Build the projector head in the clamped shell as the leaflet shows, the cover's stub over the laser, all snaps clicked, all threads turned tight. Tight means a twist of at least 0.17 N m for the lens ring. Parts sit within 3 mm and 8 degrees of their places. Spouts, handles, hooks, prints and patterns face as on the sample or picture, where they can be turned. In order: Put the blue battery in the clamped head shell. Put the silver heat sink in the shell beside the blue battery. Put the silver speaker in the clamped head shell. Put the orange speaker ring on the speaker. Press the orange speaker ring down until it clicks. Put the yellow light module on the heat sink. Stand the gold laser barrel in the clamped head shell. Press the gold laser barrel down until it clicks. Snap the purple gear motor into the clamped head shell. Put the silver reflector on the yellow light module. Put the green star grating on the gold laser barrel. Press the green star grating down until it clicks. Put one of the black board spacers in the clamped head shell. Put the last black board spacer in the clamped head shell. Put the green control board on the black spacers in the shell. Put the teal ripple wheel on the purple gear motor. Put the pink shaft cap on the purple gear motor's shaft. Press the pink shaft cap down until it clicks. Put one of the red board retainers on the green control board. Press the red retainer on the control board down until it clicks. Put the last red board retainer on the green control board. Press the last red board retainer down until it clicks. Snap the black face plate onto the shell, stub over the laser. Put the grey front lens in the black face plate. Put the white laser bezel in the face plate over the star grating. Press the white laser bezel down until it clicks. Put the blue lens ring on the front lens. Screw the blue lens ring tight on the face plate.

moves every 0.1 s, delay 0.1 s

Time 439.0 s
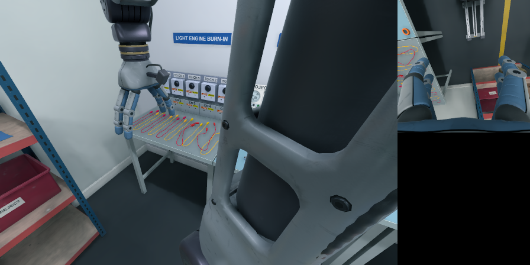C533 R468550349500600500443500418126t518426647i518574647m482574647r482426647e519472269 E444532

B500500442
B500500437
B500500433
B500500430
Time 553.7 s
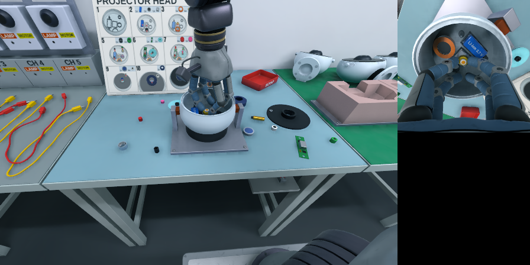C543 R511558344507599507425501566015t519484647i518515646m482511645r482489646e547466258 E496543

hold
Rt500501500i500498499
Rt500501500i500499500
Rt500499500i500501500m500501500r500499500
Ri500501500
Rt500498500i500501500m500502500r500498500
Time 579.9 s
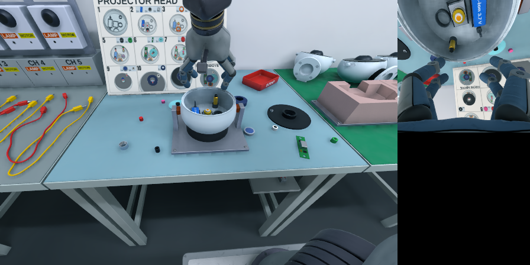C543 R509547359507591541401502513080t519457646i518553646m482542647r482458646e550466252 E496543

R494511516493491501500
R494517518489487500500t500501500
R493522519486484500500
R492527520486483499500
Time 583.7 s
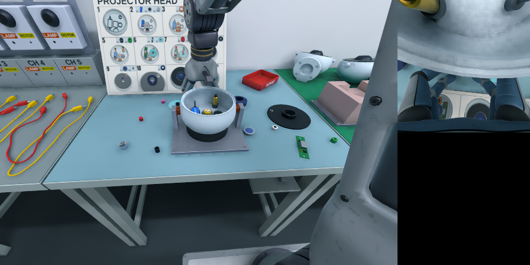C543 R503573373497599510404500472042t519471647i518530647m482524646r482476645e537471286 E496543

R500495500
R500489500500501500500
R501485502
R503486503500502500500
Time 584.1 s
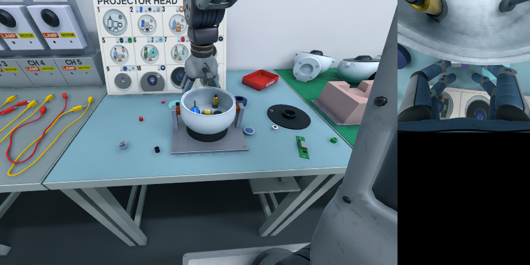C543 R503569373497599510404500473042t519471647i518530647m482524646r482476645e538471284 E496543

R505490504500510500500
R507495505500518500500
R508498506500522500500
R508499506500523500500
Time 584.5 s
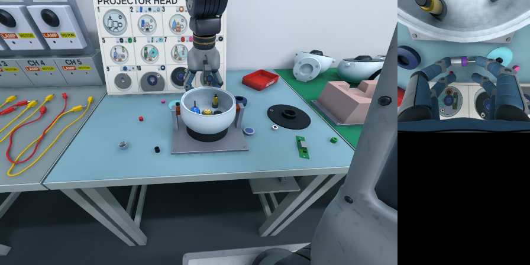C543 R506566375499599510400500496042t519471647i518530647m482524646r482476645e538471285 E496543

R507499505500520500500
R507500504500517499500
R508501504500521499500
R508502505500525500500
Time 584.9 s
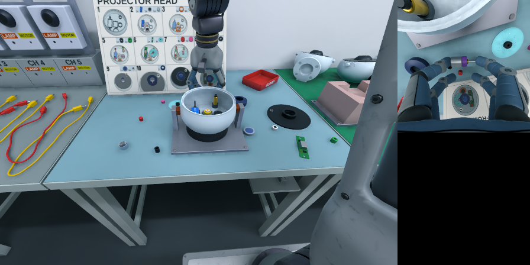C543 R510566377503599510404501526042t519471647i518530647m482524646r482476645e538471286 E496543

R507502504500521500500
R506503503500515500500
R504507502500508500500
R503511502
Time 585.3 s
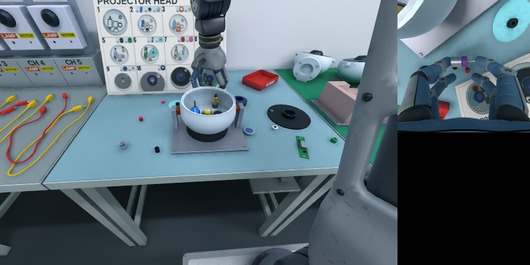C543 R512567379505599509412501548042t519471647i518530647m482524646r482476645e538472288 E496543

R501512502
R500511501500500500500
R500508500
R500504500
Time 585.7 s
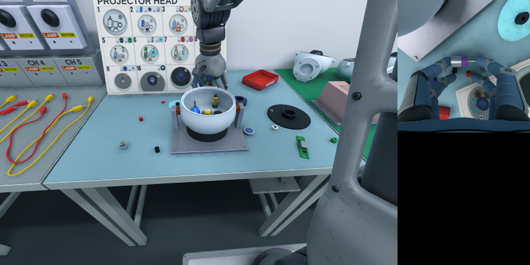C543 R513572379506599509413501549042t519471647i518530647m482524646r482476645e537472290 E496543

hold
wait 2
Rt500502500i500497499
Rt500501500i500499500
Rt500499500i500501500m500501500r500499500
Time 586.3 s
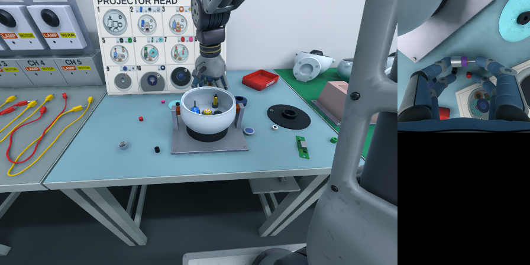C543 R513572379506599509413501549043t519471647i518530647m482524646r482476645e537473290 E496543

Ri500501500
Rt500499500i500501500m500502500r500498500
Rt500499500i500502500m500502500r500498500
Rt500495500i500505500m500506500r500494500
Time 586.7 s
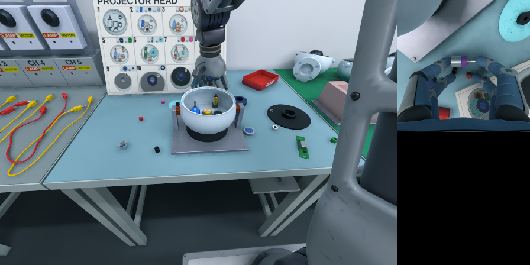C543 R513572379506599509413501549045t519470647i518531647m482525646r482475645e537473290 E496543

Rt500494500i500506500m500510501r500491501
R500498500t500496500i500504500r500491501
R500494500
R500488500m500503500
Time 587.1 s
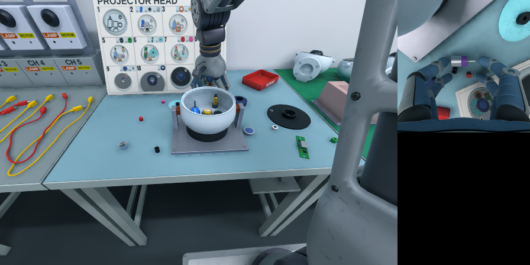C543 R513572379506599509413501549056t519464647i518536647m482534647r482467646e537473290 E496543

R500484500r500498500
R500484499
R500486499
R500491500
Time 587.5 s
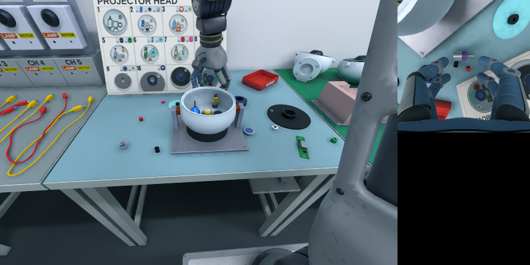C543 R513565379506599509413501549056t519464647i518536647m482536647r482464646e538472288 E496543

R500496501
hold
hold
hold
R499500500500496500500t500504500i500496500m500497500r500503500
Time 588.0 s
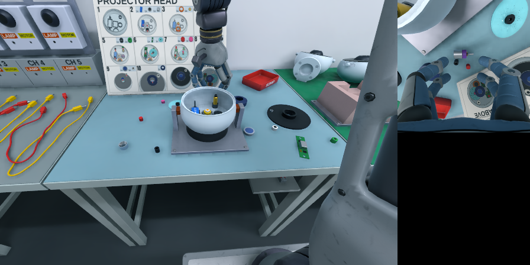C543 R513564379506599509413501549056t519464647i518536647m482536647r482464646e538472288 E496543

R497500501500491501500t500507500i500493500m500493500r500507500
R496500502499483501500t500510500i500490500m500490500r500510500
R495500503498475500500t500506500i500494500m500494500r500510500
R493500503498468500500t500506500i500494500m500495500r500505500
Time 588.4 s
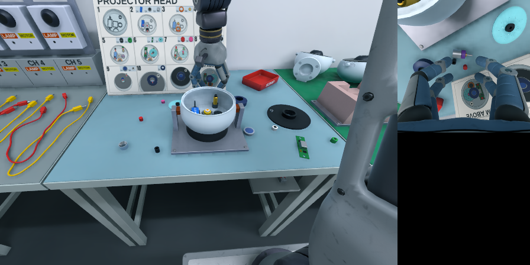C543 R511564380503600508405500531041t519472647i518529647m482529647r482471646e538472288 E496543

R491500502497463500500t500502500i500498500m500499500r500501500
R491501502497461500500t500503499i500496499m500496499r500502499
R491501501497461500500t500501500i500498500m500499500r500501500
R491500500498461499500t500502500i500497500m500498500
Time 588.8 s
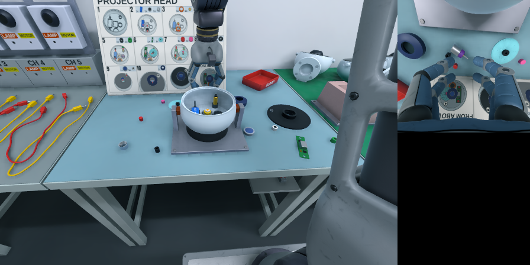C543 R507564381499600504405500470032t519477646i518524646m482525646r482475646e537473291 E496543

R491500500498461499500t500502500i500497500m500498500r500502500
R492501499498463499500t499500500i500499500m500499500r500501500
R494501498498466499500m500499500
R495500498499473499500t500499500i500501500
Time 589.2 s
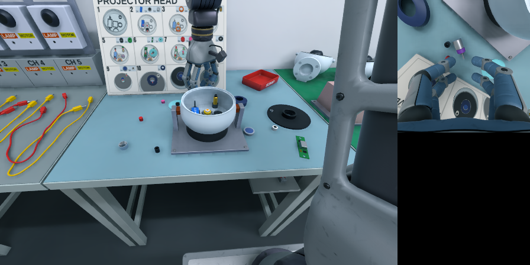C543 R504564380499600501431500428029t518478647i518523647m482524646r482476646e536474293 E496543

R496500499499481499500t500499500
R498500499500489499500
R500500499500495499500
R500500500
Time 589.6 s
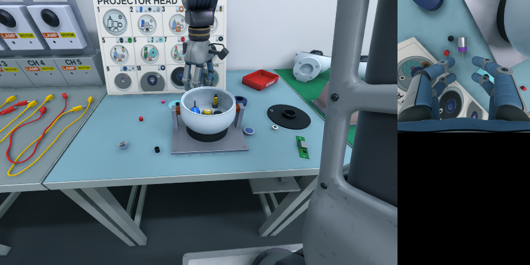C543 R503564379500600500451500413031t518476647i518523647m482524646r482476646e535474294 E496543

hold
hold
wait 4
R500503500t500504500i500496500m500497500r500502500
R501508500t500507500i500493500m500494500r500506500
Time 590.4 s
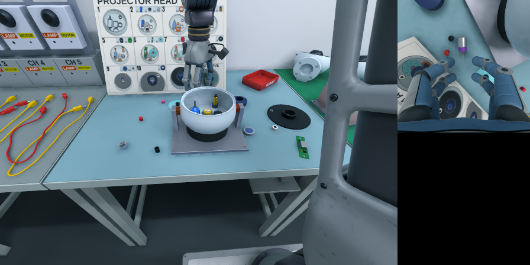C543 R503564380501600500451500413031t518476647i518523647m482523646r482476646e535474294 E496543

R501513501t500510500i500490500m500491500r500509500
R501515501t500505500i500495500m500496500r500509500
R500515500t500505500i500495500m500496500r500504500
R500514500t500501500i500499500
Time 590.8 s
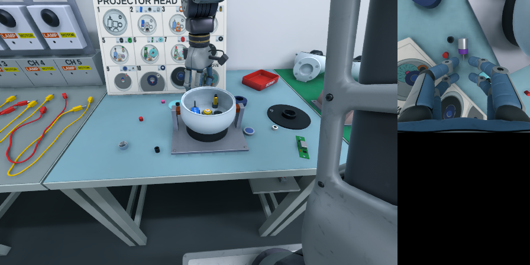C543 R503570380501600499451500413014t518485647i518515647m482517646r482485646e534475296 E496543

R500509500t500507497i500490496m500491497r500507497
R500503500t500501500i500498500m500499500r500501500
R500501500t500501500i500499500m500499500
Rt500505498i500493497m500493497r500507497
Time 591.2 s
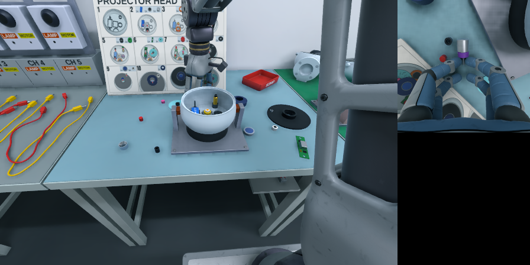C543 R503573380501600499451500413005t518489646i518510645m482512645r482488645e534476297 E496543

Rt500499501i500502501m500500501r500500501
Rt500498501
Rt500496501i500505502
Rt500501501i500500501m500501501r500499501
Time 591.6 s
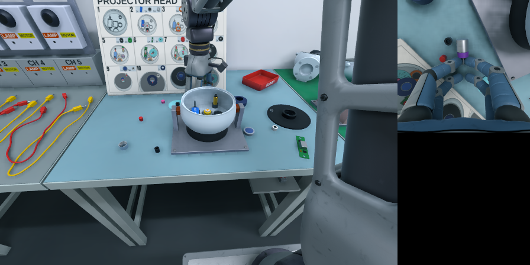C543 R503573380501600500451500413005t518489646i518511646m482511646r482489646e534476297 E496543

Rt500505500i500496500m500496500r500504500
Rt500505500i500495500
Rt500506500i500494500m500495500r500505500
Rt500501500i500499500m500495500r500505500
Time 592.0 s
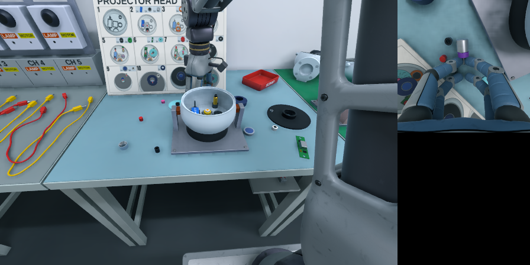C543 R503573380501600499451500413002t518491647i518509647m482509646r482491646e534476297 E496543

Rt500502499i500497499m500499500r500501500
Rt500503498i500496498m500498499r500502499
hold
hold
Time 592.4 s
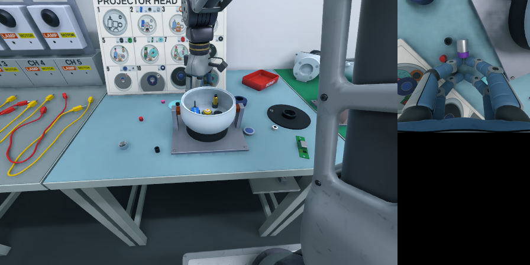C543 R503573380501600499451500413001t518492647i518509647m482507647r482493646e534476297 E496543

R500495501m500499499r500501499
R500487501
R500478500
R500473499500501501500
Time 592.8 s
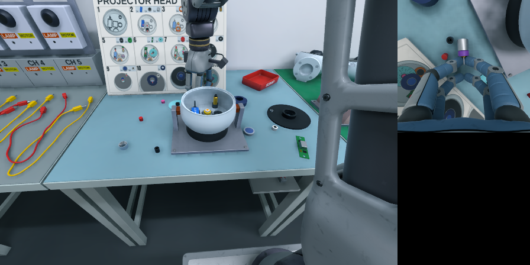C543 R503569380501600500451500413001t518492647i518509647m482507646r482493646e534475296 E496543

R500476500501503501500
R501481501501505502500
R502482501503512505500
R504480501506520508500
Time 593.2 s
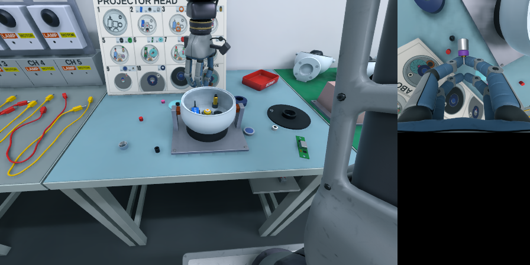C543 R503559380496600502443500418001t518492647i518509647m482507646r482493646e536473291 E496543

R505476500509524510500
R505473500511526510500
R505472499512527509500
R506474497512527508500
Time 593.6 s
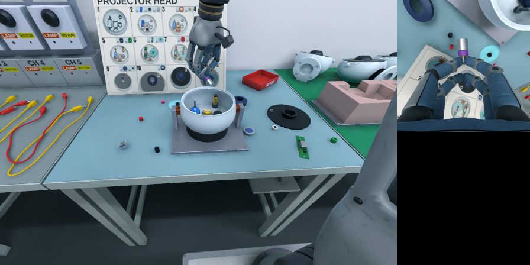C543 R505549381487597518419500442001t518492647i518509647m482507646r482493646e541470282 E496543

R508477494513527506500
R510481492513527505500
R511485490514527504500
R512488488514527502500
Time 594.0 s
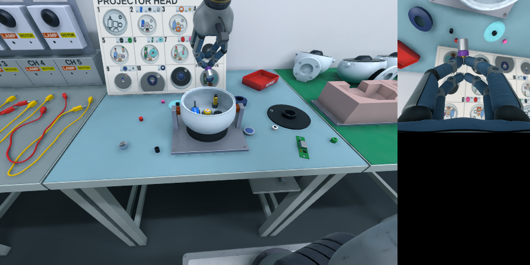C543 R509539379491590542402500479001t518492647i518509647m482507646r482493646e545466266 E496543

R514492486514527500500
R515496484514527499500
R516499482514528498500
R517501481514528496500
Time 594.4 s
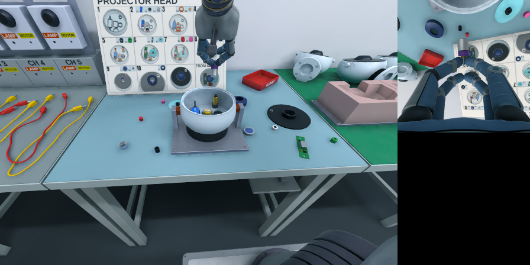C543 R515536373512579560402500519001t518492647i518509647m482507646r482493646e550465253 E496543

R518503481514528494500
R518504481513528493500
R516504482512527493500
R513504484512526492500
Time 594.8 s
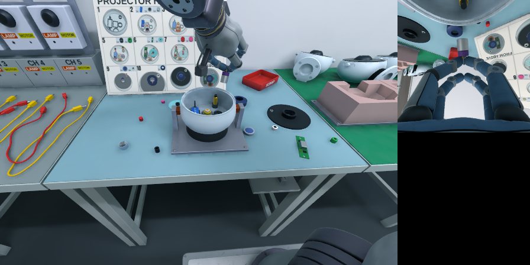C543 R524537365544564563417501556001t518492647i518509647m482507646r482493646e551466252 E496543

R509504488509523492500
R507504491506518493500
R506506492503510496500
R505508492
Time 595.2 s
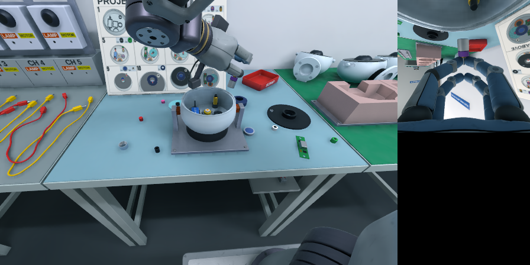C543 R528538359568550554438500578001t518492647i518509647m482507646r482493646e544466260 E496543

R500507493499501500500
R495506494498500502500
R493502494498500503500
R493498494497500504500
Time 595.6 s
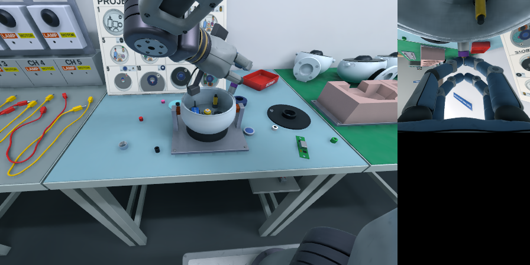C543 R528541356568552553438500579001t518492647i518509647m482507646r482493646e544466260 E496543

R492496494495500505500
R492496494495500507500
R492498494496500507500
R493499495496500505500
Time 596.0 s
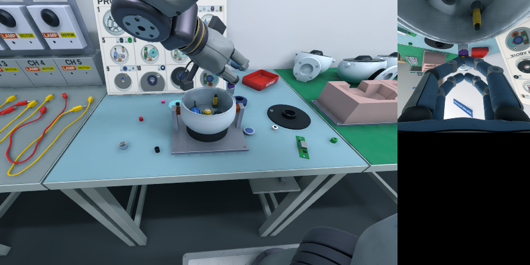C543 R524540353562561549439500579001t518492647i518509647m482507646r482493646e546466258 E496543

R495500497497500503500
R498499498
R499495499
R500490499
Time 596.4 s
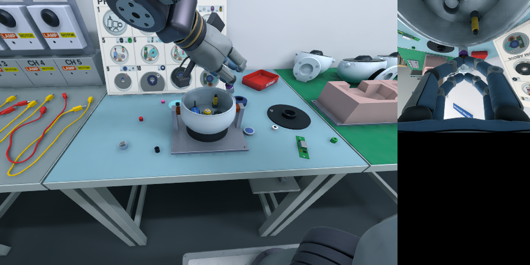C543 R523539352561564547439500579001t518492647i518509647m482507646r482493646e546466257 E496543

R499489497500503500500
R498491494500506500500
R496495489500511500500
R495499485500516500500
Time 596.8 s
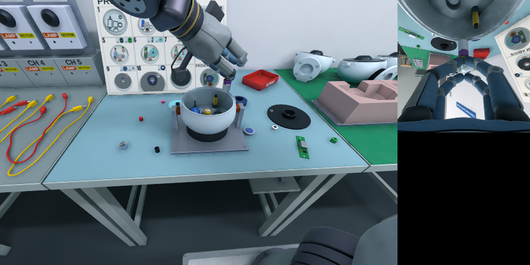C543 R522535350564564543444500583001t518492647i518509647m482507646r482493646e546466257 E496543

R495503486500516500500
R495505489500513500500
R495511492499507500500
R494517495
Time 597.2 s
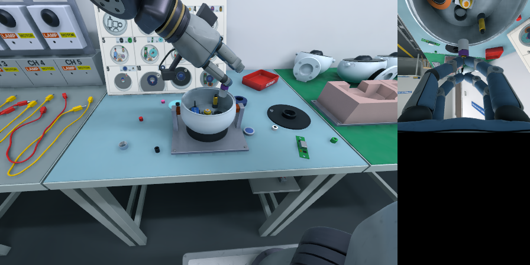C543 R520537344571564529462500593001t518492647i518509647m482507646r482493646e541466262 E496543

R494520496
R495519497
R496512499
R498505500
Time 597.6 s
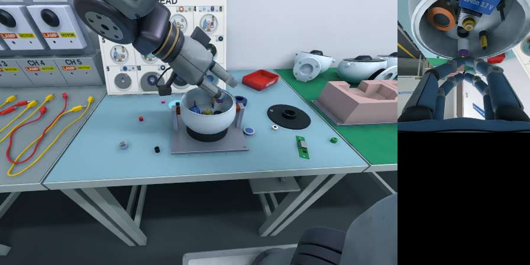C543 R518545342571564528463501593001t518492647i518509647m482507646r482493646e538467265 E496543

hold
hold
R500500500
hold
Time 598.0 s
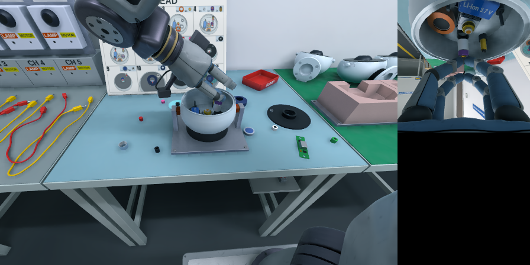C543 R518545342571564528463501593001t518492647i518509647m482507646r482493646e537467265 E496543

hold
hold
hold
R499501499503500496500
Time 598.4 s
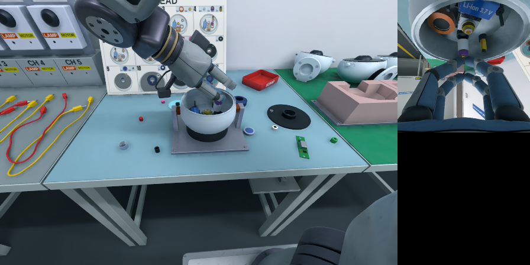C543 R518545342571564528463501593001t518492647i518509647m482507646r482493646e537467265 E496543

R498503498505500492500
R496504498506500489500
R496504498507500488500
R497503498505500491500
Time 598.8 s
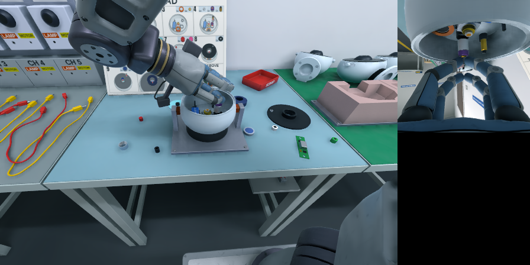C543 R516546341580550534462498593001t518492647i518509647m482507646r482493646e532468268 E496543

hold
hold
hold
hold
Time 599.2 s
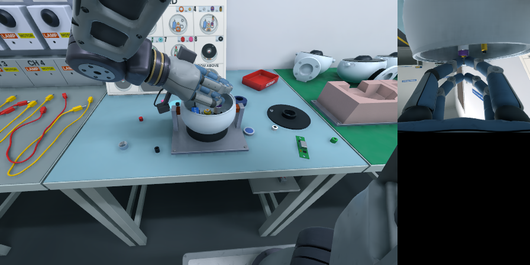C543 R516546341581547534462498593001t518492647i518509647m482507646r482493646e530468269 E496543

hold
hold
hold
hold
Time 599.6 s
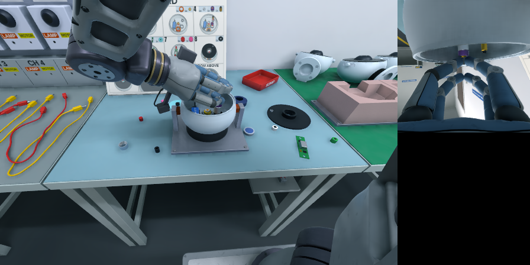C543 R516546341581547534462498593001t518492647i518509647m482507646r482493646e530468269 E496543

R500501500501500498500t500504498i500492496m500496498r500504498
R499503500502500495500i500491496m500495498r500505498
R499504500502500495500
R499505500t500505498
